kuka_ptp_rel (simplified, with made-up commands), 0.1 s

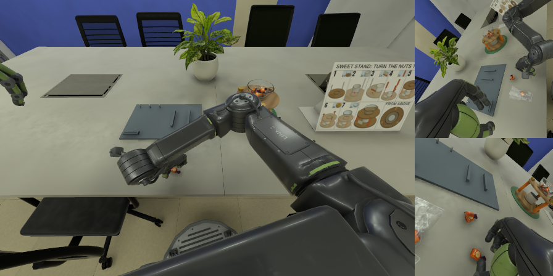R joints 83 -1 -98 107 -120 115 -36, 371 38 30, 0 0 -100, 78 -63 0, 20, tips 16 22 107, 17 71 108, 6 44 74, -10 40 66, -21 39 60. L joints 126 67 -92 90 125 -89 -29, 425 314 339, 0 0 -100, -48 88 0, 29, tips 15 -25 125, 24 -68 125, 7 -69 125, -10 -40 66, -21 -39 59. Torso joints 292. Base. Head -16 50. Camera 95 -18 505, 61 -17 -77, -27 -96 0

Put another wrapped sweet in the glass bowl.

R: PTP_REL {A1 1.24, A2 0.17, A3 -2.96, A4 0.87, A5 -0.69, A6 -3.75, A7 -1.22}
R: GRIP(19.5)
R: SET_thumb({thumb_x 0.1, thumb_y 1.2, thumb_z -1.1})
L: GRIP(29.0)
